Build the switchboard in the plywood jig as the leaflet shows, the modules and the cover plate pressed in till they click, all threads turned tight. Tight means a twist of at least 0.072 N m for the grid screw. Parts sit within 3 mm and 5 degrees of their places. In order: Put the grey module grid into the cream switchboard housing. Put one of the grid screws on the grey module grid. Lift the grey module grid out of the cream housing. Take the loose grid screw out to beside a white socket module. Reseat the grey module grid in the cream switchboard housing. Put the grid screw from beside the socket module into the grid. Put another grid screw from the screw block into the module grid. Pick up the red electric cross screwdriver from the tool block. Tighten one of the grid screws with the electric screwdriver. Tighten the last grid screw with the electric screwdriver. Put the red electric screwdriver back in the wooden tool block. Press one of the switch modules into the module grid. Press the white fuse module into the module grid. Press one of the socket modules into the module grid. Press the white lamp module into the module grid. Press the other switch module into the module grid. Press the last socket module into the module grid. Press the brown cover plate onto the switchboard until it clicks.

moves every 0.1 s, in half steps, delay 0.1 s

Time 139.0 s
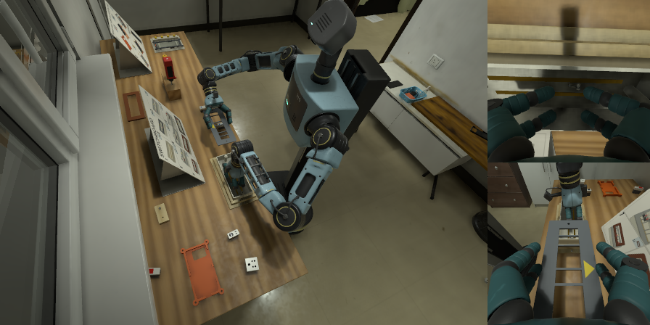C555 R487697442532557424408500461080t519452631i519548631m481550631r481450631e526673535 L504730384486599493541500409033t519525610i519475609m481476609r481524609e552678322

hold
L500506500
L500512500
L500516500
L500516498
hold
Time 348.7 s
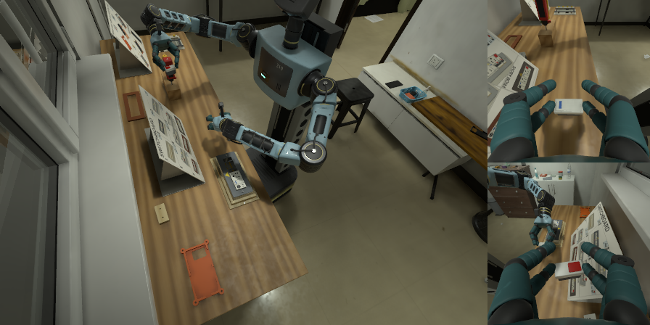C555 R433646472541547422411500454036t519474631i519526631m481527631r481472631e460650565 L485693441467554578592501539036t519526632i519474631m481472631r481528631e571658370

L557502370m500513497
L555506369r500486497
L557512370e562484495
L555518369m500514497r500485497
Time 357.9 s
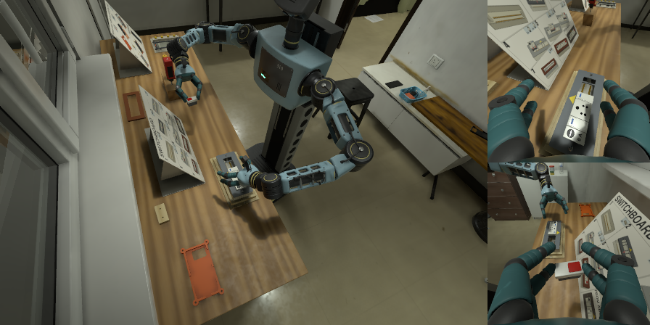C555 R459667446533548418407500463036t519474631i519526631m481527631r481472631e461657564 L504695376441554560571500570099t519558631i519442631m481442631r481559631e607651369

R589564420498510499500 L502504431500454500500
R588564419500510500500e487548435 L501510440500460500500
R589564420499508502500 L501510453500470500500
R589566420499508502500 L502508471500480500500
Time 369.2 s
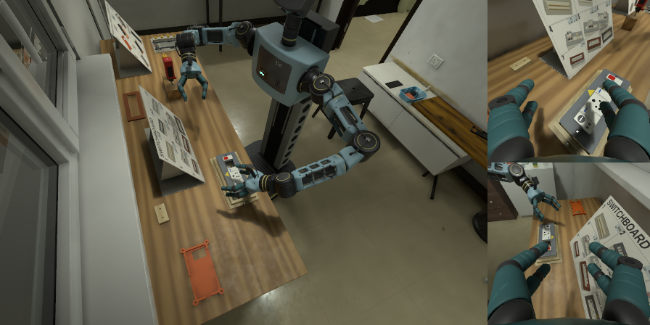C555 R461659441521555419403499475058t519463631i519537631m481537631r481463631e451658556 L506696367424554536543500590100t519558631i519442631m481442631r481558631e614649379

B485455528
B483449532
B482445535
B480441537
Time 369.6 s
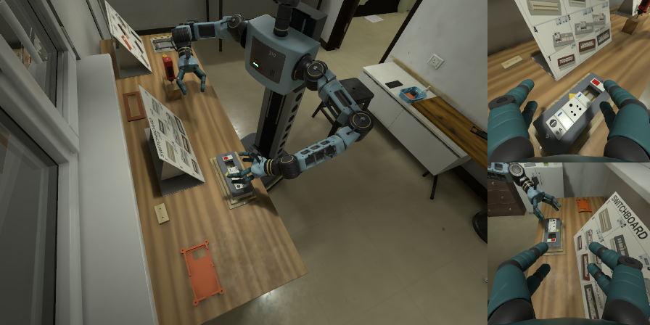C555 R459659452528555421406500466058t519463631i519537631m481537631r481463631e439658565 L510696383421554529535500594100t519558631i519442631m481442631r481558631e617649402

B479437539
B479435541
B479434542
B479434542
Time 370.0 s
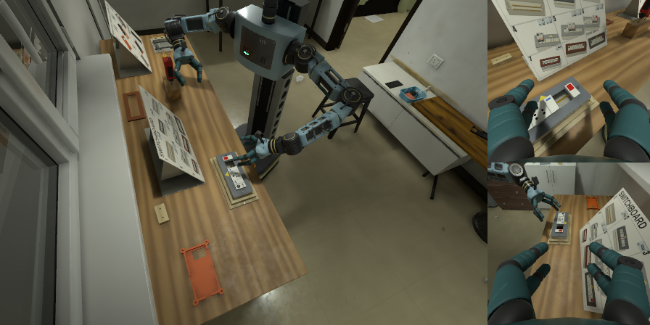C555 R454659467537555425411499455058t519463631i519537631m481537631r481463631e421658577 L513696405418554519523500597100t519558631i519442631m481442631r481558631e617649436

B479435541
B479437540
B480439538
B481443536
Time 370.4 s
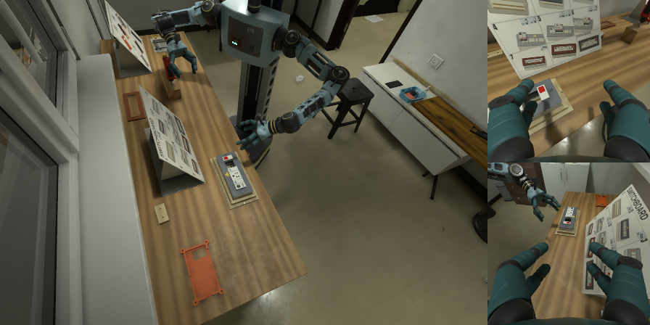C555 R447659481547555431417500444058t519463631i519537631m481537631r481463631e401658586 L514696427416554509510500599100t519558631i519442631m481442631r481558631e613649471

B483448533
B485453530
B486459526
B488465522
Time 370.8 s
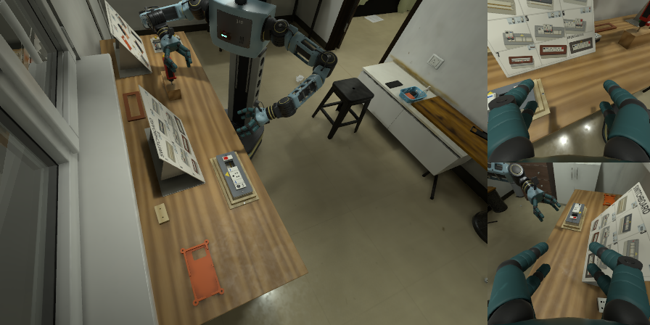C555 R440659492553555435423500436058t519463631i519537631m481537631r481463631e384658591 L512696444416554501501500600100t519558631i519442631m481442631r481558631e606649499

B490472517
B493480512
B496489508
hold
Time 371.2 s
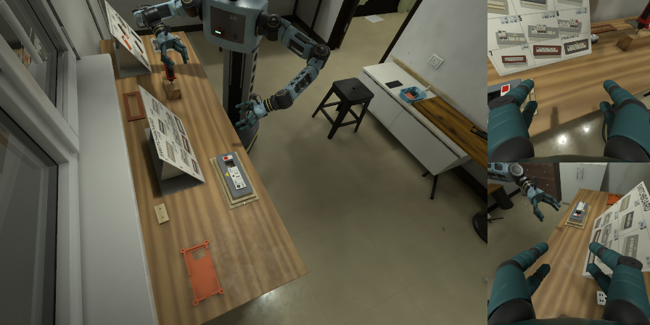C555 R436659497556555438426500433058t519463631i519537631m481537631r481463631e374658594 L510696453416554496496500600100t519558631i519442631m481442631r481558631e601649514

hold
hold
hold
hold
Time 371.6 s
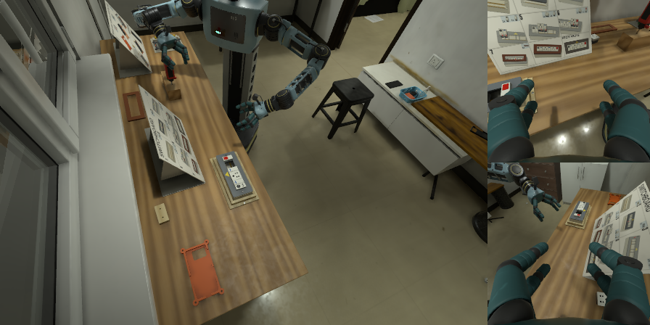C555 R437659496556555438426500432058t519463631i519537631m481537631r481463631e373658593 L511696452416554496495500600100t519558631i519442631m481442631r481558631e601649515

hold
hold
R497502499
R477512492
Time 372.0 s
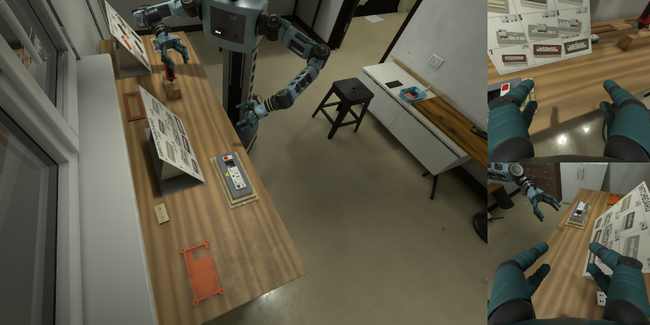C555 R437659497556555438426500432058t519463631i519537631m481537631r481463631e373658594 L511696453416554496495500600100t519558631i519442631m481442631r481558631e601649515

R450524484
R418536473503504501500
R394548468503506503500
R386564469503510503500
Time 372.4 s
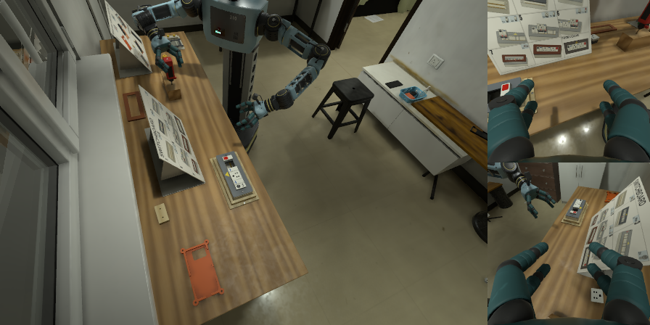C555 R428663493556555438426500433058t519463631i519537631m481537631r481463631e373658595 L511696453416554496495500600100t519558631i519442631m481442631r481558631e601649515

R390582474501512502500
R406602482500514500500
R424620488498514501500
R445632486498512501500
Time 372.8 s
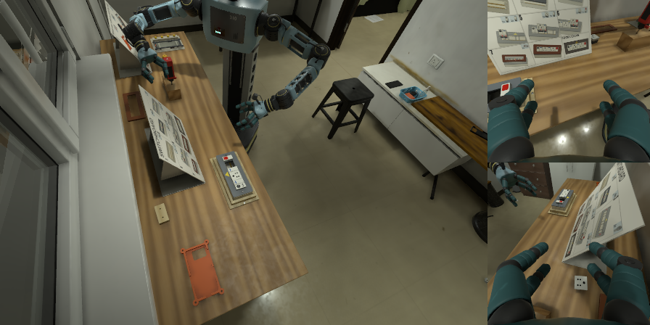C555 R411677489552556436422501437058t519463631i519537631m481537631r481463631e374661598 L511696453416554496495500600100t519558631i519442631m481442631r481558631e601649515

R464638480498512501500
R482638471500510500500
R495634467501508502500e525550472
R503616475
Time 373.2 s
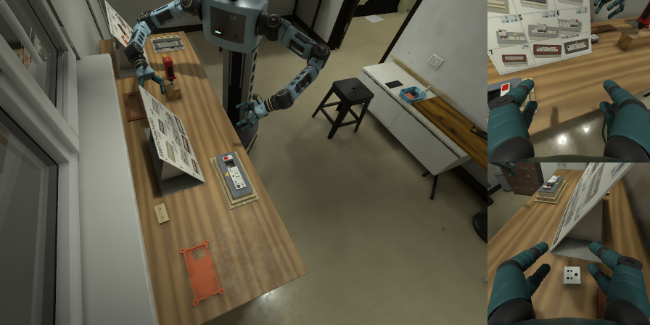C555 R405699485549555432419501442058t519463631i519537631m481537631r481463631e376668599 L511696453416554496495500600100t519558631i519442631m481442631r481558631e601649515

R505592485
R505558496
hold
hold
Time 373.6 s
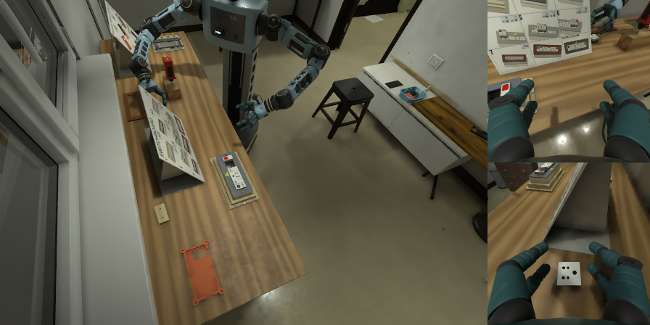C555 R405714482547556432418500443058t519463631i519537631m481537631r481463631e380674596 L511696453416554496495500600100t519558631i519442631m481442631r481558631e601649515

hold
R500500500
hold
hold
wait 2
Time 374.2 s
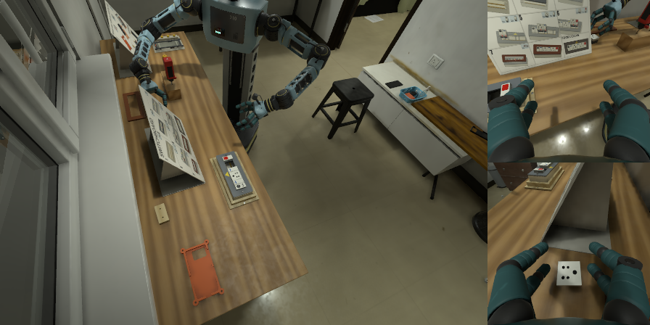C555 R405714482547556432418500443058t519463631i519537631m481537631r481463631e380675596 L511696453416554496496500600100t519558631i519442631m481442631r481558631e601649515

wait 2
R501516502
R501534502
R500544500499502498500
R501542502
R501528502
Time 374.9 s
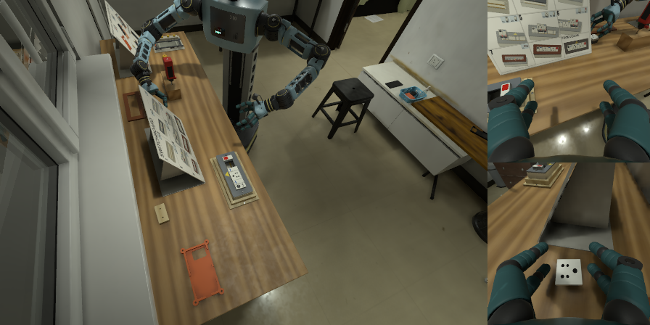C555 R405718482547556432418500443058t519463631i519537631m481537631r481463631e381677595 L511696453416554496495500600100t519558631i519442631m481442631r481558631e601649515

R501514502500500500500
hold
hold
hold
